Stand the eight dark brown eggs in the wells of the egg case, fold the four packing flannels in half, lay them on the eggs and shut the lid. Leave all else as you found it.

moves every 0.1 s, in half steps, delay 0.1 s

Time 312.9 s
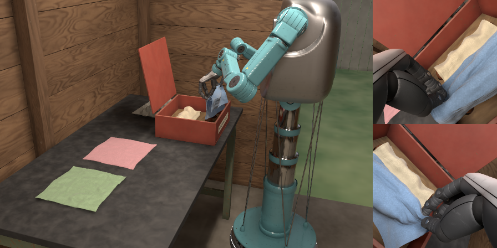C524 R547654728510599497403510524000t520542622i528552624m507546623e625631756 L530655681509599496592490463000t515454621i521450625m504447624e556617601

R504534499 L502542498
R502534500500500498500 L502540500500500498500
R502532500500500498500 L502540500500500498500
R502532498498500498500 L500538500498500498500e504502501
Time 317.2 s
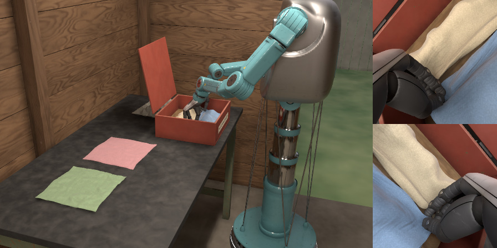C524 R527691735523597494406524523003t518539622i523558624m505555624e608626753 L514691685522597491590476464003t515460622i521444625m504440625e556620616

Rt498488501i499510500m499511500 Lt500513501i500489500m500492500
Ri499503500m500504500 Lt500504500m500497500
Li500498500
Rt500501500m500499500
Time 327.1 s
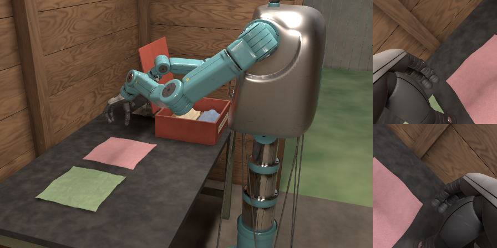C524 R450659661500600500404500527059t515510624i521583625m504583625e545613668 L433659614499600500591501460057t515489625i521417626m504417625e495608542

R500554500e502556488 L500554500e512562509
R500552500e502552490 L500552500e511558508
R500546500e501548494 L500544500e507552506
R500538498e501546496 L500538500e504548503
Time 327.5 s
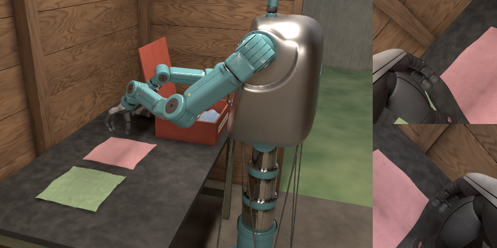C524 R450670661500600500404500527059t515510624i521583625m504583625e545624666 L433670614500600500591501460057t515489625i521417626m504417625e498621543

R500540498e501546496 L500538500e504548503
R500538500e498546498 L500538500e502548502
R500538502e498548498 L500538500e502550502
R500540500e499550496 L500542500e503552505
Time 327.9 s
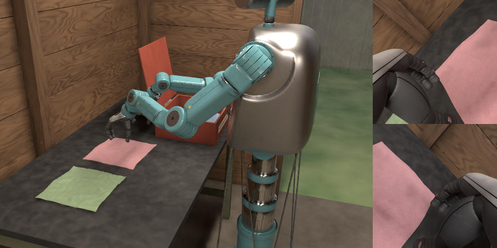C524 R450678661500600500404500527059t515510624i521583625m504583625e546634665 L433678614499600500591501460057t515489625i521417626m504417625e499631544

R500542500e499550496 L500544500e505554505
R500540500e499550496 L500540500e503552505
R500540500e499550496 L500538500e505552505
R500536500e499550496 L500536500e505552507
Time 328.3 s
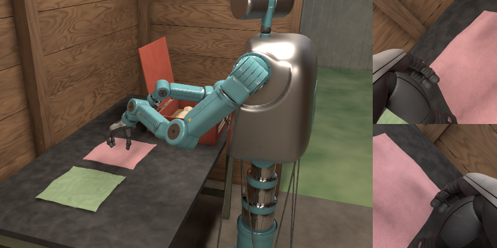C524 R450687661500600500404500527059t515510624i521583625m504583625e545645664 L433687614499600500591501460057t515489625i521417626m504417625e499643545

R500528500e499550496 L500530500e505552507
R500516500e497536493 L500516500e505540507
Re499516494 L500504500e505518507
hold
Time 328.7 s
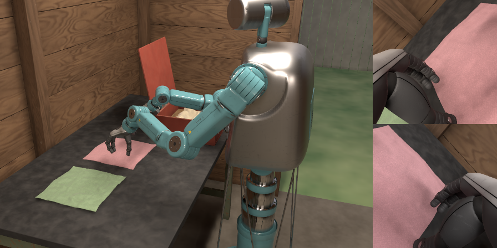C524 R450693661500600500404500527059t515510624i521583625m504583625e545655663 L433693614499600500591501460057t515489625i521417626m504417625e501653546

hold
hold
hold
R491504502 L491504502
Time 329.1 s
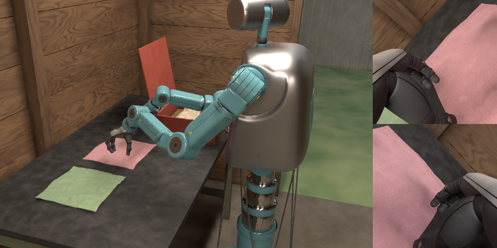C524 R450693661500600500404500527059t515510624i521583625m504583625e545655663 L433693614499600500591501460057t515489625i521417626m504417625e501653546

R481506504e484484509 L482508507
R465512511e470472514 L465512513
R454518517e462464506 L454518517
R452522516500500502500e458460495 L452522516
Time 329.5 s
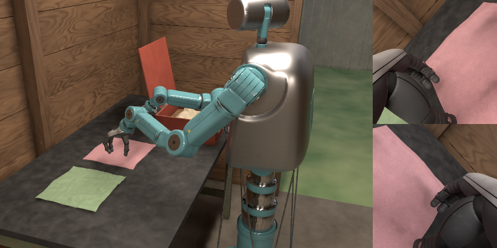C524 R446694662500600500404500527059t515510624i521583625m504583625e541652664 L429695615499600500591501460057t515489625i521417626m504417625e499651549

R459524512e460458494 L459524512
R474526507e471468500 L474526507500498502500
R489528506e483480503 L489528504
R495524503e491490502 L495522503
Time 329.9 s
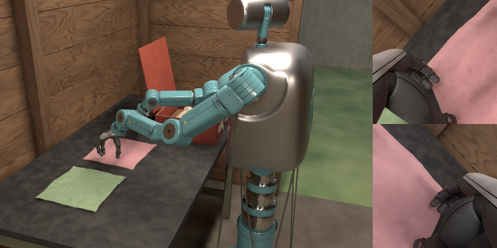C524 R437700664500600500404500527059t515510624i521583625m504583625e533643664 L421700617499600500592501460057t515489625i521417626m504417625e495645557

R498514500e495494503 L498514502
R500508500
hold
hold
